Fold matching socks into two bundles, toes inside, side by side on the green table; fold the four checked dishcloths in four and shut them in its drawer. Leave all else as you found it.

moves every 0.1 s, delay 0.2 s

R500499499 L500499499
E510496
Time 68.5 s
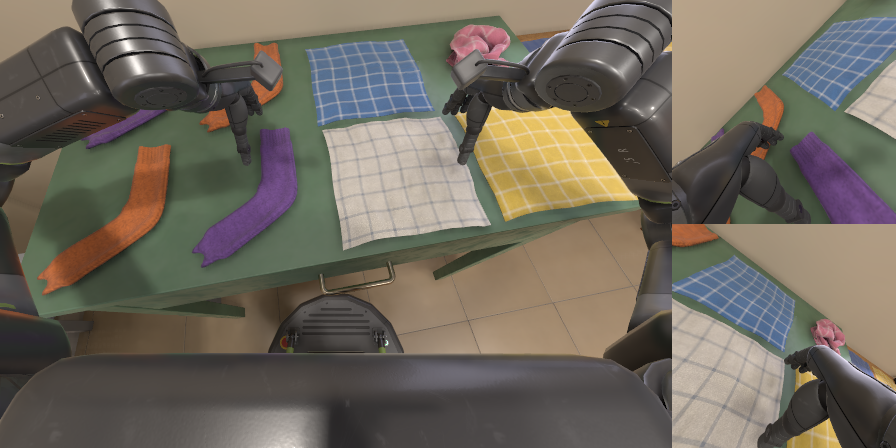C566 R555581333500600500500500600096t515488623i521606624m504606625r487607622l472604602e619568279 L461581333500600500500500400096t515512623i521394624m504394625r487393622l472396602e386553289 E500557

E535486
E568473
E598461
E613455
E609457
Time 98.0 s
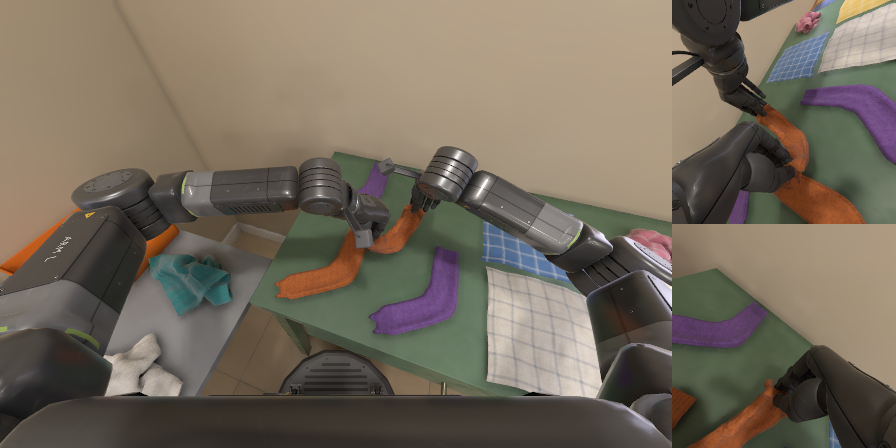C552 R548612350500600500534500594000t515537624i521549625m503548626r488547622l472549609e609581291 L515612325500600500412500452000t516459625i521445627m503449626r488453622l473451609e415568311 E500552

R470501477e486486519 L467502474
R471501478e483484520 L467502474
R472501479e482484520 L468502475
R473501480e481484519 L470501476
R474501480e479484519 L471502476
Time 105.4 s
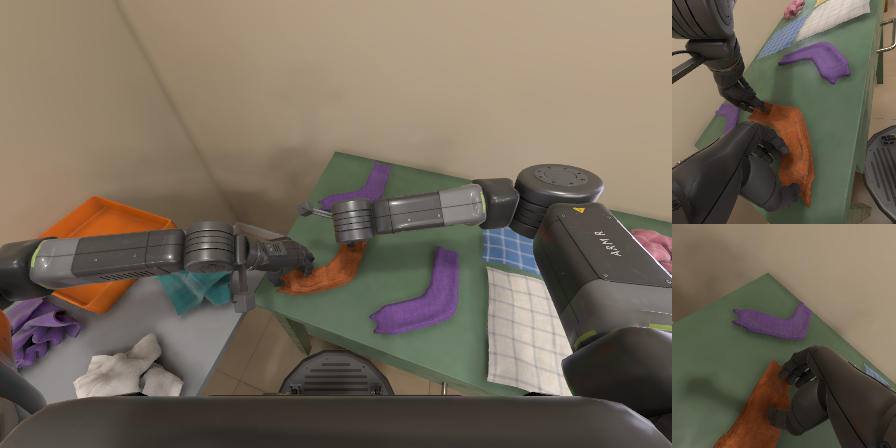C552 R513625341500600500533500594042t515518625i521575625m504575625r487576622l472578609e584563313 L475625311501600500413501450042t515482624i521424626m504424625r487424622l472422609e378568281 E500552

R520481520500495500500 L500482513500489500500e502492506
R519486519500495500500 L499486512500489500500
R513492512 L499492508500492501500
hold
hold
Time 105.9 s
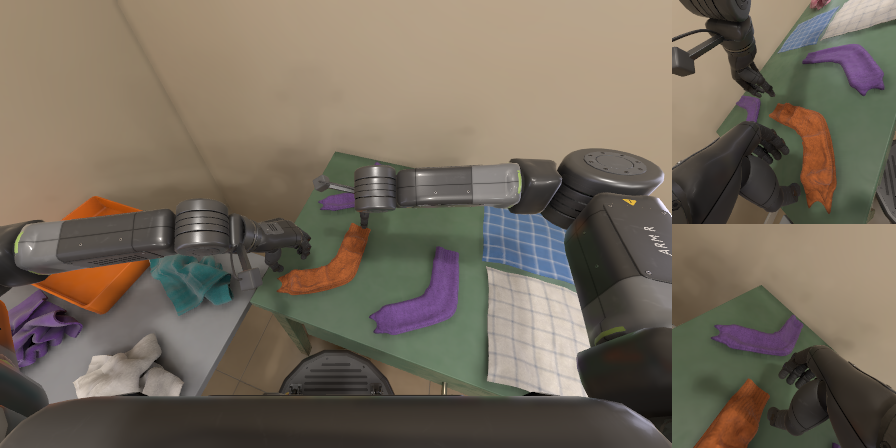C552 R521616350501600500526500597042t515518625i521575625m504575625r487576622l472578609e593557310 L475616316501600500423500436042t515482624i521424626m504424625r487424622l472422609e379564284 E500552

hold
R500499499
R501499501t500504500i500498500m500497500r500497500l500497500 L501499500t500497500i500504500m500503500r500503500l500502500
R503499509t500505499i500499500m500499500 L502499507500501500500t500496500i500503500m500501500r500504500l500503500
R505499518t501512498i500495499m500497499 L504499515t501488498i500507499m500503499
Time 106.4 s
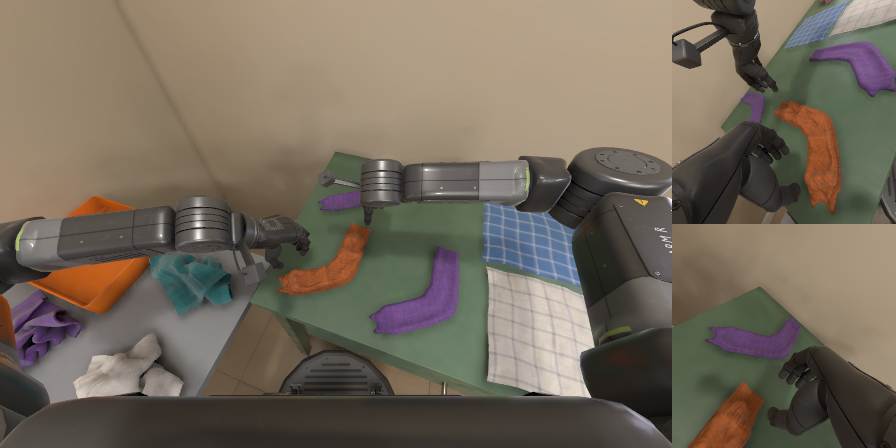C552 R522615350501600500526500597042t515518625i521575625m504575625r487576622l472578609e593557310 L475615317500600500424500435042t515482624i521425626m504424625r487424622l472422609e379564284 E500552

R507499524501499501500t500501500i499500500m501500500 L505499521t500498500i500502500m500501500
R508499527t500505499i500497500m500498500 L506499524500501500500t500493499i500505499m500503500
R508500528t499495501i500500501m500499501 L507499526t499504501i500498500m500501501
R508500529500500500500 L508500527501501500500
R508500530 L508500527
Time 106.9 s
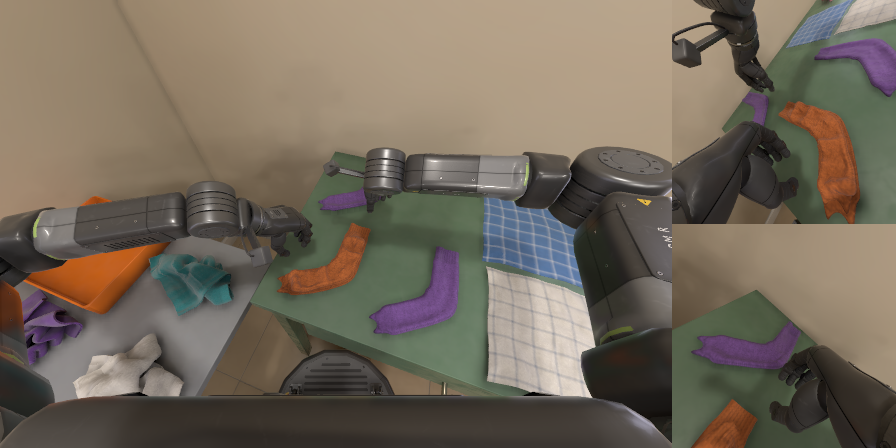C552 R525616363500600500525500597030t515526624i521571625m504572625r487573622l472575609e593556310 L477615328500600499423499436028t515473624i521431625m504428625r487428622l472425609e383564289 E500552

R509499531 L507500528
R509500532 L508500529500501500500e514497515
R509501532 L509501529
R509501532 L510501529501501500500
R509501531 L510501529
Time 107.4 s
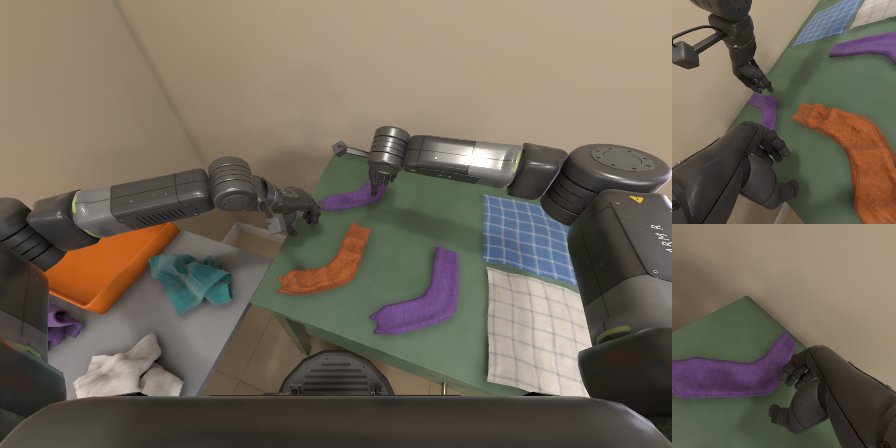C552 R529616379500600500525500597035t515522624i521572626m504572626r487573622l472575609e589556312 L481616343500600499422499437034t515477624i521429625m504428626r487428622l472425609e390564296 E500552

R508501531 L511501528
R508502529 L511502527
R508502528 L512502526500501500500
R508502528 L512502526
R507502527 L512503525
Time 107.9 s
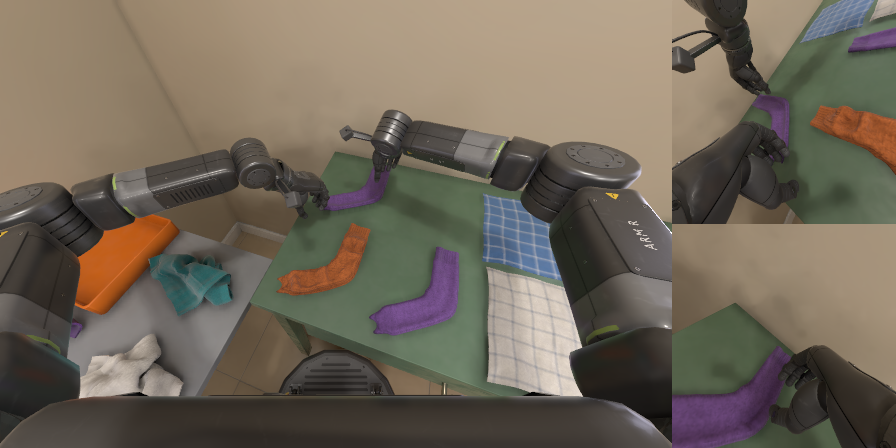C552 R533618393500600500525500597035t515522624i521572626m504572626r487573622l472575609e583557314 L486618356500600500422500438034t515477624i521428625m504428626r487428622l472425609e399565303 E500552

R507503525 L512504523
R506506522 L512506521e521502511
R506510521 L512509519e521503510
R505513519 L510513517e520506508
R505515517 L510516516e519508506
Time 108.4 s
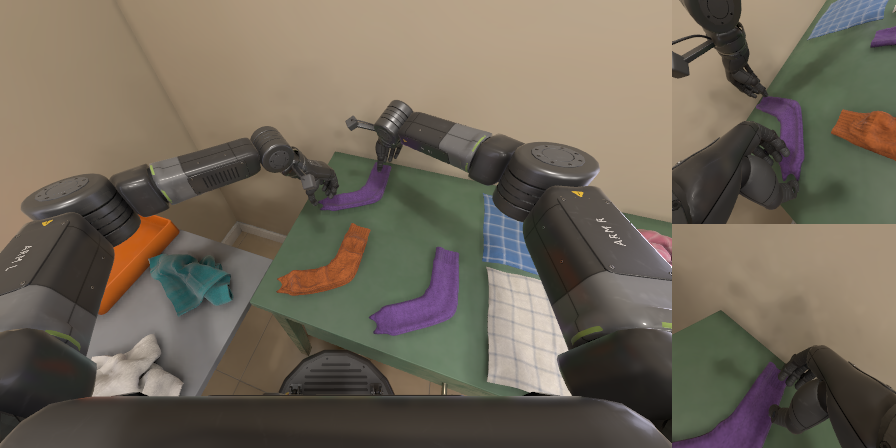C553 R536620407500600499525501597035t515522624i521572626m504572626r487573622l472575609e572560317 L492620368500600499421499438034t515477624i521428625m504428626r487428622l472425609e410567309 E500552

R504516514 L509516515
R503514512 L507514512
R502508506 L504509507
R501503501501500500500
hold
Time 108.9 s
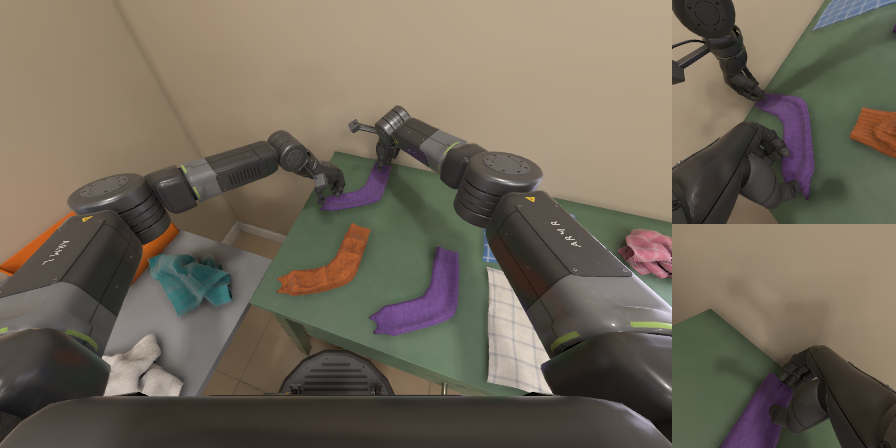C553 R538628415500600500525501597035t515522624i521572626m504572626r487573622l472575609e558565317 L496628376500600499421499438034t515477624i521428625m504428626r487428622l472425609e418570311 E500552

L501498498
hold
R500498498
R500499498 L500500499
R500504498 L500504499
R500510498 L500509499
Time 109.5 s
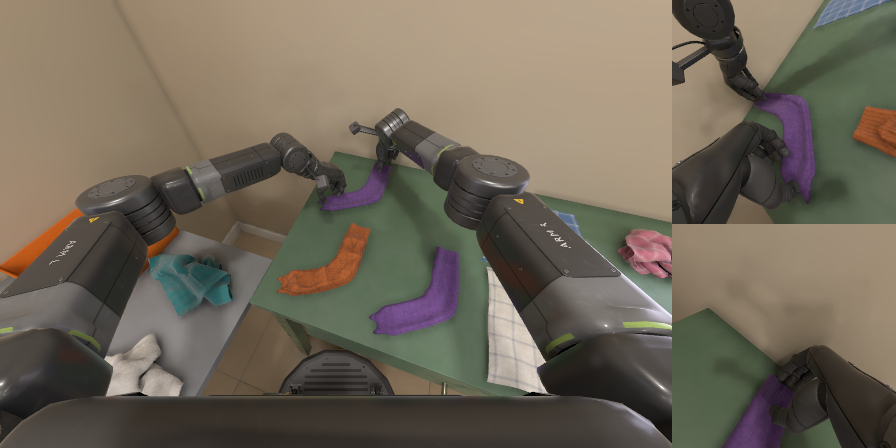C553 R539629415500600500525500597035t515522624i521572626m504572626r487573622l472575609e558565317 L496629376500600500421500438034t515477624i521428625m504428626r487428622l472425609e418570311 E500552

R500512497 L500512499
R500510498 L500511499
R500506498 L500507499
R500504497m500501500 L500503498
Rt501500500 L500504498500500500500
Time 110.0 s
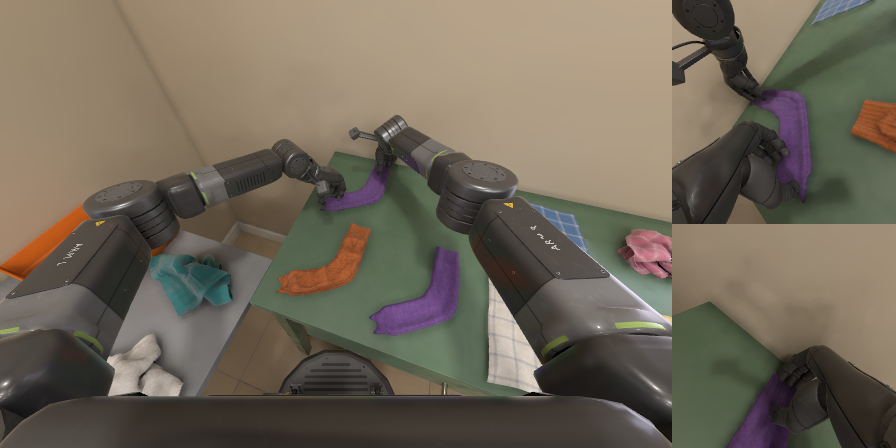C552 R539633416500600500525500597035t514521624i521572626m504571625r487573622l472575609e553568317 L496633377500600500421500438034t515478624i521429625m504429625r487428622l472425609e419573311 E500552

R500503498t501500500 L500503499t501501500
Lt501501500m500499500
hold
Li501499501
Ri500500499
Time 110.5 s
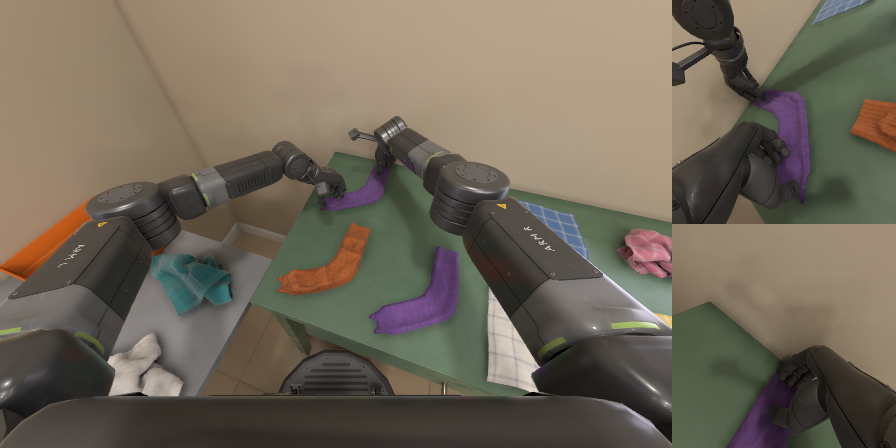C552 R539633416500600501525499597035t515522624i521572626m504571625r487573622l472575609e552568317 L497633377500600500421501438034t515478624i521429625m504429625r487428622l472425609e419573312 E500552

Li501498501
Rm500501501
hold
R500502497t501504500i500497500m500496500r500495500l500495500 Lt500495500i500505500m500504500r500506500l500504500
R500502496 L501503499i500506500
R500502495t501504500i500497501m500495500r500495500l500495500 L502503500t500495500i500506500m500505500r500506500l500505500
R500502495t500504500i500497500m500496500r500495500l500495500 L502502500t500496500i500506500m500505500r500506500l500505500
R500502495t500504500i500496500m500496500r500495500l500495500 L502502500t500496500i500506500m500504500r500506500l500505500
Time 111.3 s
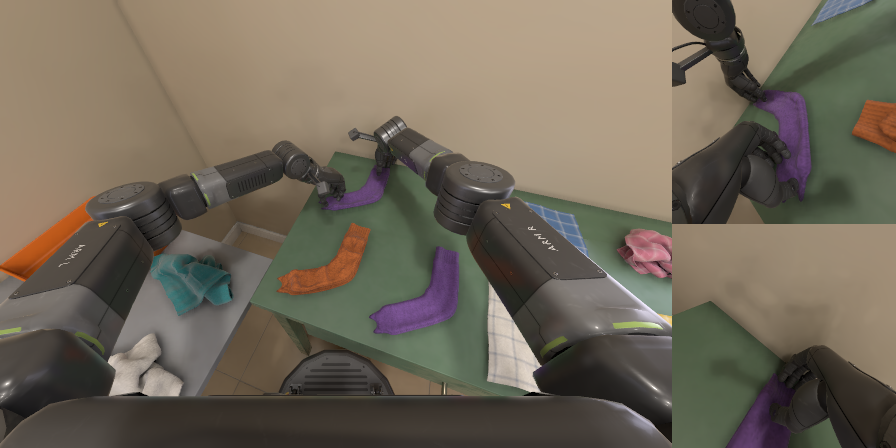C552 R538633415500600501525500597028t515525624i521569625m504567625r487568622l472570609e556568317 L497633377501600501421501438026t515474624i521434626m504432625r487434622l472429610e420573312 E500552

R499502494t500504500i500495500m500496500r500495500l500495500 L502503500t500496500i500506500m500504500r500506500l500506500
R500502494t501504500m500496500r500495500l500495500 L502503500t500496500i500507499m500504500r500506500l500506500
R500502495t501503500i500496500m500496500r500495500l500495500 L502502500t500496500i500507499m500504500r500506500l500506500
R500501495t500503500i500495500r500495500l501495500 L501502500t500495500i500506500m500504500r500506500l500506500
R500502495m500497501r500495500l501495500 L501502501t500495500i500505500m500504500r500506500l500506500
